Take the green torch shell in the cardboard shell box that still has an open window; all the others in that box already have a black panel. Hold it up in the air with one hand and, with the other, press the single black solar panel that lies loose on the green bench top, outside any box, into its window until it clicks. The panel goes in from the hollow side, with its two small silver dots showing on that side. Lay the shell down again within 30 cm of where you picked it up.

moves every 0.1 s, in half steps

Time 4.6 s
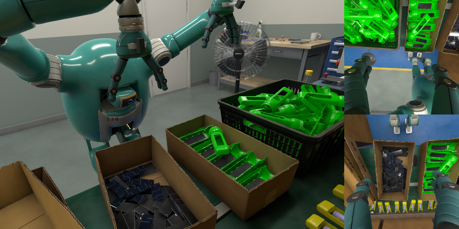C525 R478543379501600500583499556126t500425646i512574647m488574647e408499355 L544521440501600500417501444126t500575645i512426647m488426647e554499506

Rt500501500i500499500m500499500 Lt500499500i500501500m500501500
R501502502500498500500t500509500i500491500m500491500 L500506496500502500500t500491500i500509500m500509500
R504506502500494500500t500512500i500488500m500488500 L498516489499506498500t500488500i500512500m500512500
R508514502500486500500t500511500i500489500m500489500 L495534480499512498500t500489500i500511500m500511500e507510489
R512522505500478500500t500508499i500490499m500490499 L493550465498518497500t500491500i500511500m500511500e514518480
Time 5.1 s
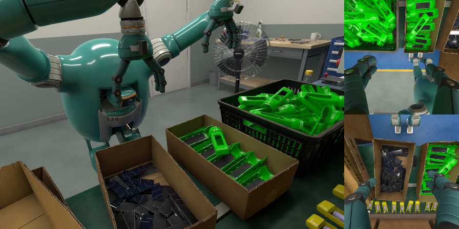C525 R479545379501600500580499560109t500436646i512562647m488562647e409500355 L544525438501600500415501448110t500564646i512437647m488437647e555500505

R516530507500472500500t500507500i500489500m500489500 L494568453497524495500t500493500i500511500m500511500
R518536508500466500500t500506500i500496500m500496500 L490580446497528495500t500494500i500511500m500511500
R518538508500464500500t500506500i500495500m500495500 L488586442497530495500t500494500i500511500m500511500
R518538508500462500500t500500501 L489586441497530495500t500494500i500511500m500511500
R518538508500462500500t500510501i500487500m500487500 L489586441497530495500t500493500i500511500m500511500
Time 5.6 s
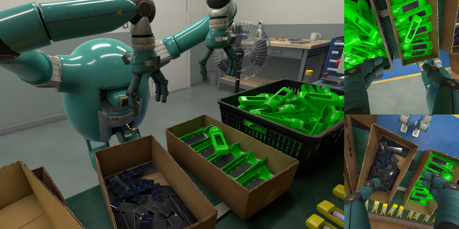C525 R484555381500600500555500584092t500444646i512552647m488552647e414506354 L541549422506600497404505474082t500554646i512454647m488454647e558503496

R521538509500464500500t500502500i500498500m500498500 L489586441497530495500t500492500i500509500m500509500
R521536509500464500500e522518501 L490586443496530493500t500491500i500505500m500505500e506510455
R519538510500464500500t500499499 L490584443494530494500t500491500i500503500m500503500e504512451
R518536508500464500500 L491582445495526496500t500491500e505518449
R519538510500462500500 L494582446498520497500t500495499i500508499m500508499e504518447
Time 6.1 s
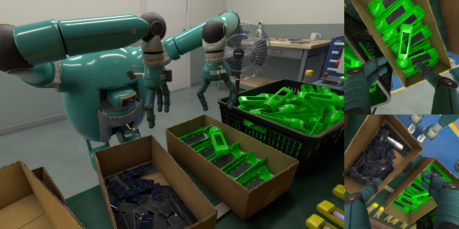C525 R490565383500600500523500597086t500448646i512551647m488551647e421512354 L538572407509599492400509500063t500541646i512461647m488461647e560507483

R518538508500464500500i500501500m500501500 L497572451498512497500i500501500m500501500
R518538508500464500500 L499560459497506499500t500492499i500506499m500506499
R519538510500464500500 L501546469497502499500t500499500i500497500m500497500
R520536511499462498500 L502530480
R521536509499464498500 L501516490
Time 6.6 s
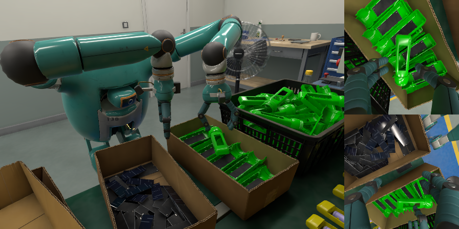C525 R494574385500600500492500600086t500448646i512551647m488551647e426519354 L537584398510599491401511504056t500537645i512464646m488464646e560512472

R518538508500464500500
R518538508500464500500
R519538510500462500500e518516508
R518534508500466500500e518518508
R516530507500470500500e512518505
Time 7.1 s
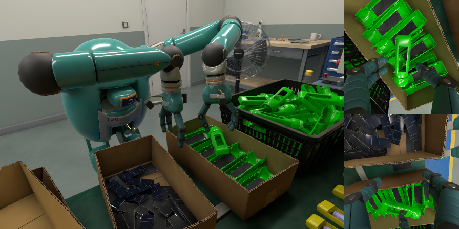C525 R500585388500600500457500590086t500448646i512551647m488551647e432525356 L537585398510599491401511504059t500539645i512462646m488462646e560512471

R512524505500478500500
R509514504500484500500
R504510502
hold
R500500500
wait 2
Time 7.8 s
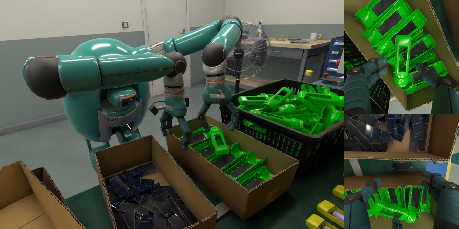C525 R502588389499600500448500585086t500448646i512551647m488551647e434528357 L537585398510599491401511504059t500539645i512462646m488462646e560512471

R501504502498498501500 L500506500
R501510502496498505500 L500512500
R502522503495500507500 L501522502502500499500
R502534503495500507500 L501528502
R499548503495500507500 L501536502503500498500
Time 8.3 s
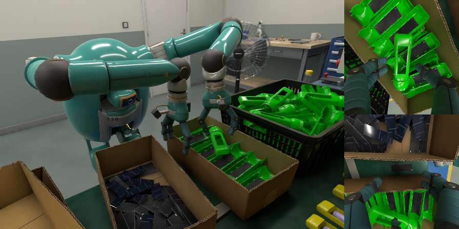C525 R502594389494600496447500585086t500448646i512551647m488551647e437530359 L537590398511599492401511504059t500539645i512462646m488462646e560514470

R500554500 L500536500t500498500i500503500m500503500
R500554500499500503500 L502532499t500493500i500505500m500505500
R500546500 L502524499499498498500t500498500i500503500m500503500
R501532502 L502516499t500492498i500506499m500506499
R498520501 L500510500500500500500t500502500i500499500m500499500
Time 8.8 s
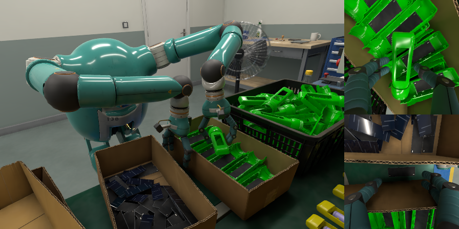C525 R502606389492600496447499585086t500448646i512551647m488551647e439537360 L538597398512599492401512503049t500533645i512467646m488467646e560517468

R500510500 Li500499500m500499500
Lt500504501
hold
Lt500496500i500504500m500504500
Lt500495500
Lt500495500i500505500m500505500
Lt500495500i500505500m500505500
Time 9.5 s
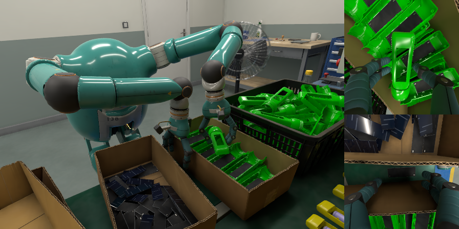C525 R502607389492600496447500585086t500448646i512551647m488551647e439538360 L538598398512599492401512504046t500532645i512469646m488469646e560517468

Lt500495500i500505500m500505500
Lt500495500i500505500m500505500
Lt500499500i500505500m500504500
Lt500493498i500504499m500504499
Lt500481493i500513496m500513496
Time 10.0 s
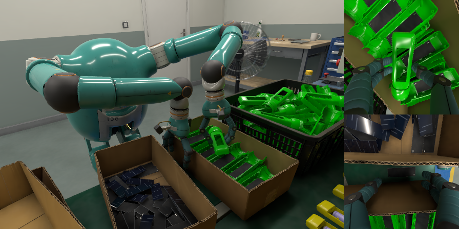C525 R502607389492600496447500585086t500448646i512551647m488551647e439538360 L538597398512599492401512504039t500529646i512473647m488473647e560517468

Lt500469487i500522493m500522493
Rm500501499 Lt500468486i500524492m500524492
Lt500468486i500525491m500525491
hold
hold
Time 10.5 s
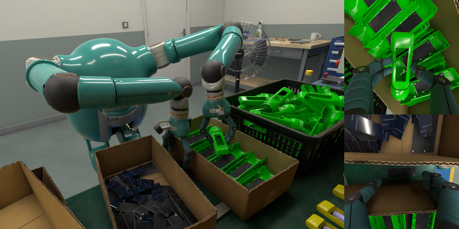C525 R502607389492600496447500585086t500448646i512551647m488552646e439538360 L538597398512599492401512504035t500526644i512473646m488474646e560517468

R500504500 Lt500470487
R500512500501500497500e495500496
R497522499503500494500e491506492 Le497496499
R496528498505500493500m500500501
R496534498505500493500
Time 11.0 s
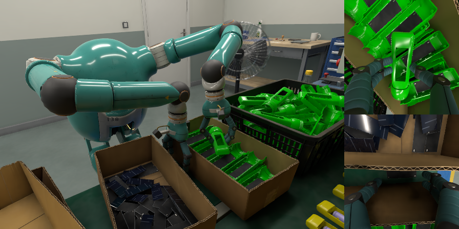C525 R502611389496600498447500585087t500448646i512551647m488552646e437540358 L538597398512599492401512504034t500525644i512474646m488474646e560516468

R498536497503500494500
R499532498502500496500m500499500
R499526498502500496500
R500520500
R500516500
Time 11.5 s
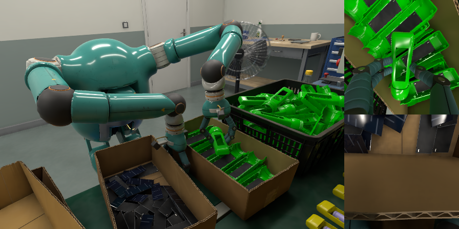C525 R501618389500600500447500585086t500448646i512551647m488552647e435545357 L538597398512599492401512504034t500525644i512474646m488474646e560516468

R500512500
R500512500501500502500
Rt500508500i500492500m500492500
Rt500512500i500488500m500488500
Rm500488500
